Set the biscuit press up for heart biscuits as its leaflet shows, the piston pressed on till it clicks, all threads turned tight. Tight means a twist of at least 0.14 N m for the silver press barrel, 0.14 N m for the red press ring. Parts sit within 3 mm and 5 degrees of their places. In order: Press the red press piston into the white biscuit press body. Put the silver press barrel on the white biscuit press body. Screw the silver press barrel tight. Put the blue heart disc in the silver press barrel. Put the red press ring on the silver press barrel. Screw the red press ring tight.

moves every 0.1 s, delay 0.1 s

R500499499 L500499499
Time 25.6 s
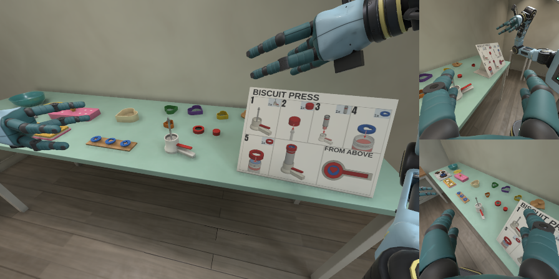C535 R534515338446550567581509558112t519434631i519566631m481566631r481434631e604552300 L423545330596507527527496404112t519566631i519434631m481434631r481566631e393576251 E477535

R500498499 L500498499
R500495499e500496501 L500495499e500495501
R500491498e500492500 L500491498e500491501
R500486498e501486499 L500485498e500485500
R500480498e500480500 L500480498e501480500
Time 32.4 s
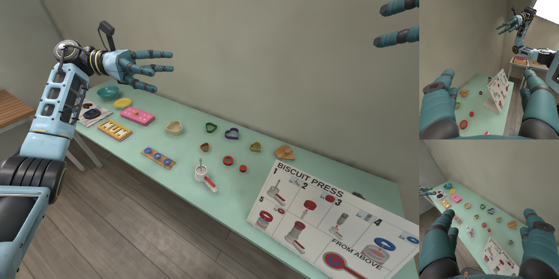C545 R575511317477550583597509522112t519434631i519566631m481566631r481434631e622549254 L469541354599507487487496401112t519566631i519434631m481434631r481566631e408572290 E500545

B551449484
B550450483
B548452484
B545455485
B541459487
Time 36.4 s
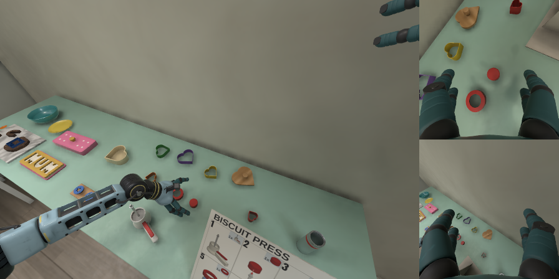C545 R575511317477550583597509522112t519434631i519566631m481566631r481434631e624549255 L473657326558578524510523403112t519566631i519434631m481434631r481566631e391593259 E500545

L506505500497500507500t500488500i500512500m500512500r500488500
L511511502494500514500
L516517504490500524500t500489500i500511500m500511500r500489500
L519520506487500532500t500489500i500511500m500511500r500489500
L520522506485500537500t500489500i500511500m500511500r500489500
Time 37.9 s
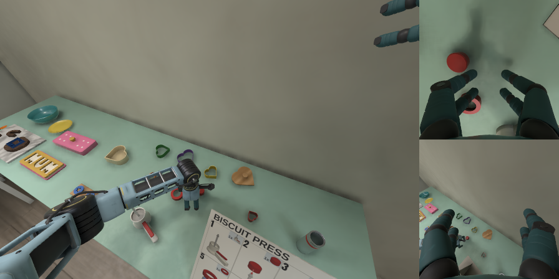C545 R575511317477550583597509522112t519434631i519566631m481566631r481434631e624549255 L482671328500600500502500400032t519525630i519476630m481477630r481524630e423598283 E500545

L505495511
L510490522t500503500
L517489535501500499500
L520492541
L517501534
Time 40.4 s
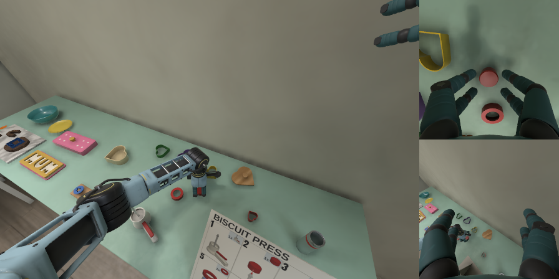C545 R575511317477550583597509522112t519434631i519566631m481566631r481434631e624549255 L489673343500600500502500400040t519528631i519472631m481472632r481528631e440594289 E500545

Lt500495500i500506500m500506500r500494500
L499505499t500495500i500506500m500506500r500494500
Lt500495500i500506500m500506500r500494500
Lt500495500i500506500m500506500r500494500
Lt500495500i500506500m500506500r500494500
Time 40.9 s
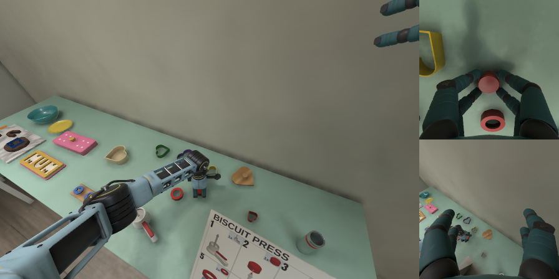C545 R575511317477550583597509522112t519434631i519566631m481566631r481434631e624549255 L489677343500600499502499400023t519520631i519481631m481481631r481519631e443595288 E500545

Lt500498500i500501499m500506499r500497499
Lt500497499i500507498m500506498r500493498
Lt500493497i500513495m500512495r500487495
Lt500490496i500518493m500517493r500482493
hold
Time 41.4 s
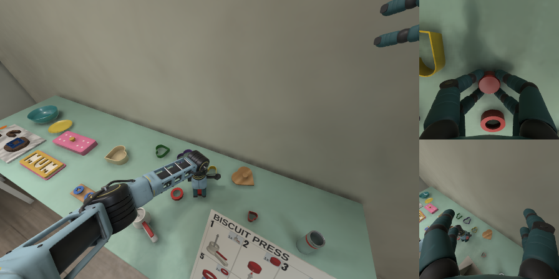C545 R575511317477550583597509522112t519434631i519566631m481566631r481434631e624549255 L489677343500600499502499400016t519516630i519484631m481485631r481516631e443595288 E500545

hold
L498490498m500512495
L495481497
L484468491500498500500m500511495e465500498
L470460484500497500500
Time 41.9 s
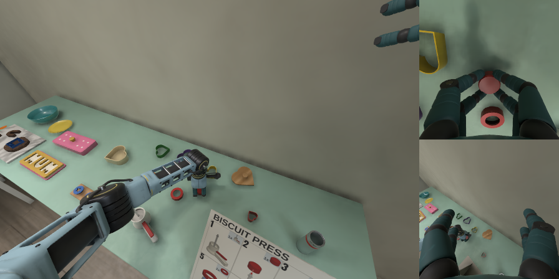C545 R575511317477550583597509522112t519434631i519566631m481566631r481434631e624549255 L488673342500600500503500400012t519513629i519485631m481489629r481515631e438594288 E500545

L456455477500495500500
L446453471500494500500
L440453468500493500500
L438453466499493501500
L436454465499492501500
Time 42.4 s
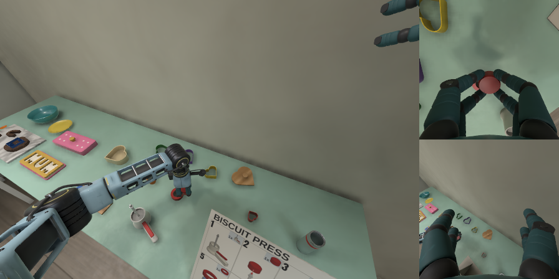C545 R575511317476550583597509522112t519434631i519566631m481566631r481434631e624549255 L472657334501600501509501400013t520515630i519485631m481488630r481515631e417593284 E500545

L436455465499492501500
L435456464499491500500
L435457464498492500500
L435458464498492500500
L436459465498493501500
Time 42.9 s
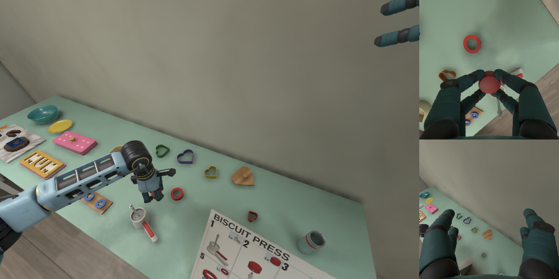C545 R575511317476550583597509522112t519434631i519566631m481566631r481434631e624549255 L448640321501600502520501402014t520515630i519485631m481487630r481515631e392584271 E500545

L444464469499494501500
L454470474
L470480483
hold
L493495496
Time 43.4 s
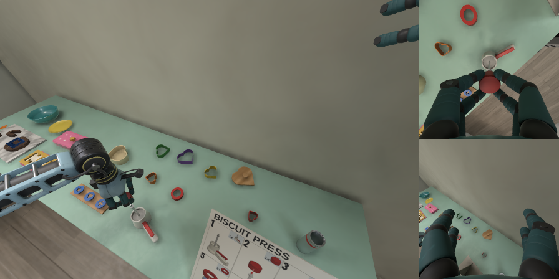C545 R575511317477550583597509522112t519434631i519566631m481566631r481434631e624549256 L429628311500600501526501403014t520515630i519485631m481487630r481515631e377568255 E500545

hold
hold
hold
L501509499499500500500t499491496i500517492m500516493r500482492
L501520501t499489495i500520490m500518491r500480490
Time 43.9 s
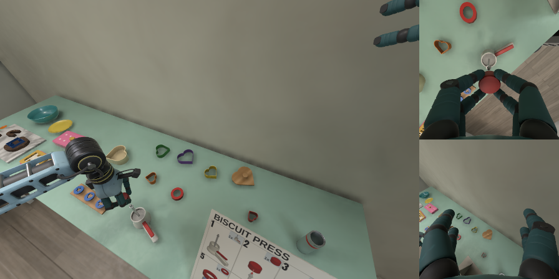C545 R575511317477550583597509522112t519434631i519566631m481566631r481434631e624549256 L428628311500600501526501403014t520515630i519485631m481487630r481515631e377568254 E500545

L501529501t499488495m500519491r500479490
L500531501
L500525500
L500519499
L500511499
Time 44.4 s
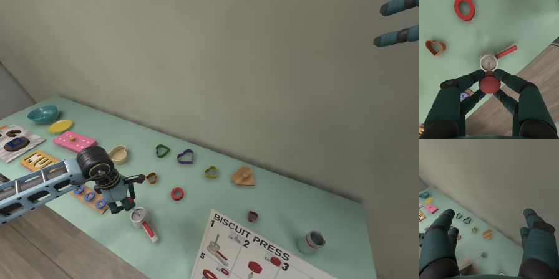C545 R575511317477550583597509522112t519434631i519566631m481566631r481434631e624549255 L428638312500600499526499403013t520515629i519486630m481487630r481515631e378571255 E500545

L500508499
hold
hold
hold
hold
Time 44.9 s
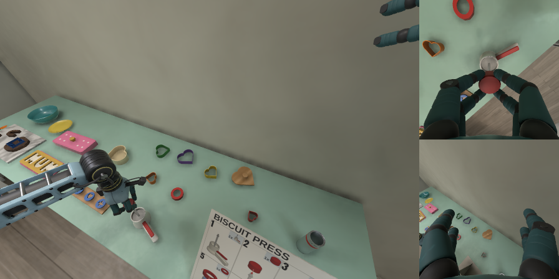C545 R575511317477550583597509522112t519434631i519566631m481566631r481434631e624549256 L428641312500600500526500403013t520515629i519486630m481487630r481515631e378572255 E500545

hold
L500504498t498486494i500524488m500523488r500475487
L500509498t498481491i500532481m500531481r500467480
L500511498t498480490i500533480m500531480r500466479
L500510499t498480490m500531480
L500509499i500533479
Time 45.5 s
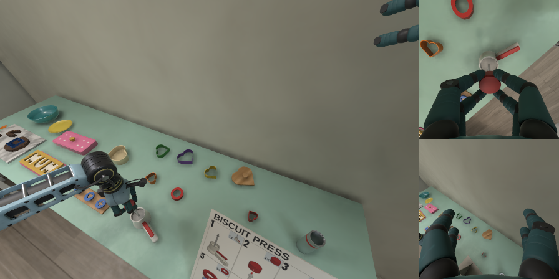C545 R575511317477550583597509522112t519434631i519566631m481566631r481434631e624549256 L429643312500600500526500403012t520514629i519486630m481488629r481514630e379573255 E500545

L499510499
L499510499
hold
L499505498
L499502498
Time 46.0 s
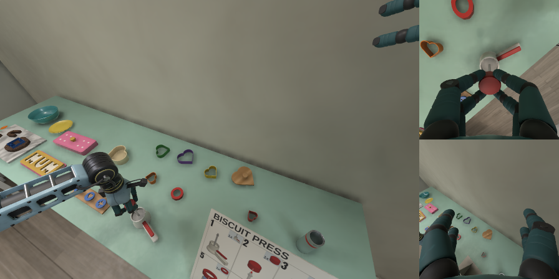C545 R575511318477550583597509522112t519434631i519566631m481566631r481434631e624549256 L428643312500600500526500403011t520514629i519487630m481489629r481514630e379574256 E500545

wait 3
L499500498t499485493i500526486m500523487r500473485
L499499498t499495498i500509496m500508496r500490496
Lt500501500i500499500m500499500r500501500
Lt500503500i500497500m500497500r500503500
Lt500505500i500496500m500496500r500505500
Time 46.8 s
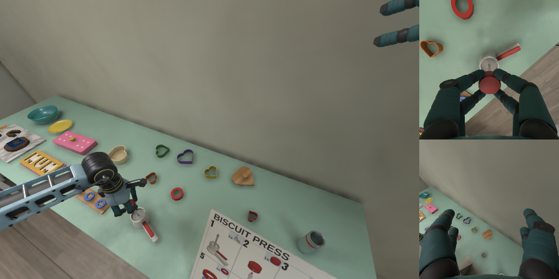C545 R575511317477550583597509522112t519434631i519566631m481566631r481434631e624549256 L428643312500600500526500403014t521515629i519485630m481487629r481515631e379573255 E500545

Lt499509501i500491500m500490501r500509500
Lt498511502i500491500m500488502r500510500
L500499499t498509502r500507500
Lt498502501i500498500m500496501r500502500
Lt499498500
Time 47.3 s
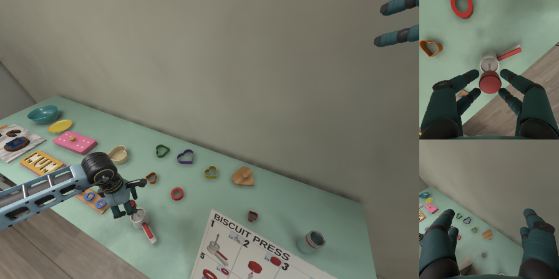C545 R575511317477550583597509522112t519434631i519566631m481566631r481434631e624549256 L428643312500600500526500403036t519527631i519475631m481476630r481526631e379573255 E500545

L501499499
hold
hold
L501487499501499499500
L500474499503499498500
L499463499511496494500
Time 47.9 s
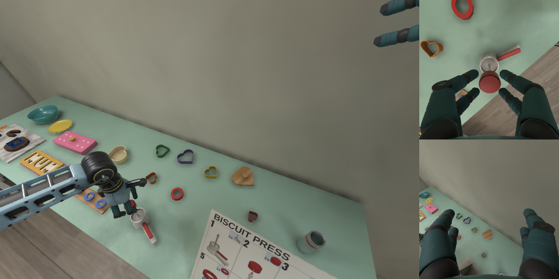C545 R575511317477550583597509522112t519434631i519566631m481566631r481434631e624549256 L429641311500600500526500404034t519525631i519475631m481475631r481526631e379573255 E500545

L498460498520493490500
L498460496528491485500
L498461495531491483500
L499464495528492483500
L500468496522494486500
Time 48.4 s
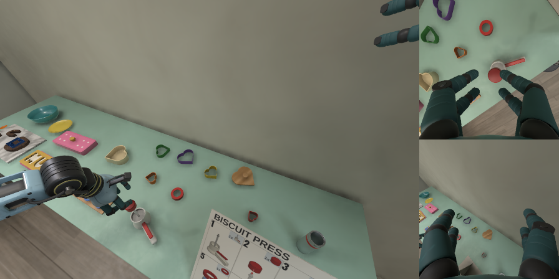C545 R575511317477550583597509522112t519434631i519566631m481566631r481434631e624549256 L428626312513595529537523410034t518525631i519475631m481475631r481526631e373557242 E500545

L501478498515496490500
hold
L501495499
hold
hold
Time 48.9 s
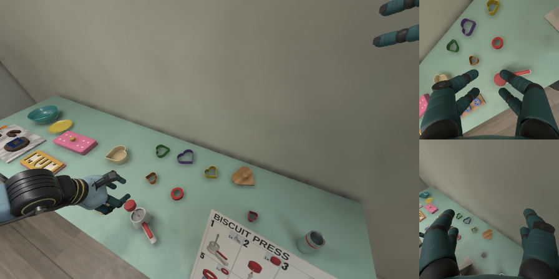C545 R575511318477550583597509522112t519434631i519566631m481566631r481434631e624549256 L429619312521587545544533416034t518525631i519475631m481475631r481526631e373542231 E500545

hold
hold
hold
B500500498
B500500490
B500500479
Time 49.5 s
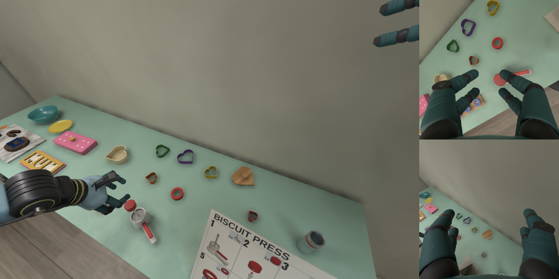C545 R575511317477550583597509522112t519434631i519566631m481566631r481434631e624549256 L429619312522586545544533416034t518525631i519475631m481475631r481526631e373542231 E500545

B500500468
B500500458
B500500449
B500501440
B500501433
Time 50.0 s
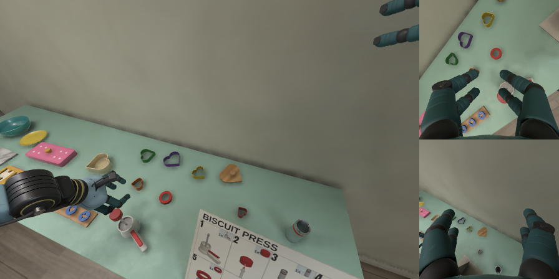C545 R575511317477550583597509522112t519434631i519566631m481566631r481434631e625549253 L429619312522587545544533416034t518525631i519475631m481475631r481526631e373542234 E500545

B501501426
B501500422
B500500419
B500500418
B500501418
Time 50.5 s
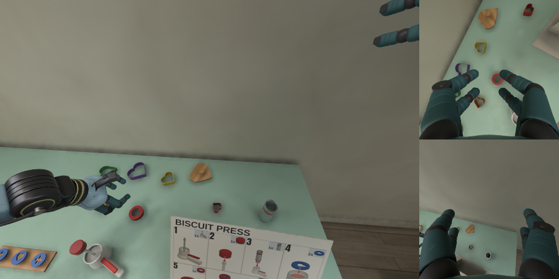C545 R575511317477550583597509522112t519434631i519566631m481566631r481434631e624549256 L429619312522587545544533416034t518525631i519475631m481475631r481526631e373542231 E500545

B500501420
B500500423
B501500427
B501500434
B500500442
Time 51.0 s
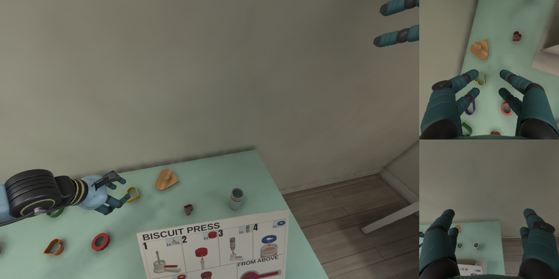C545 R575511317477550583597509522112t519434631i519566631m481566631r481434631e625549253 L429619312522587545544533416034t518525631i519475631m481475631r481526631e373542235 E500545

B500500450
B500501459
B500501470
B500500481
hold
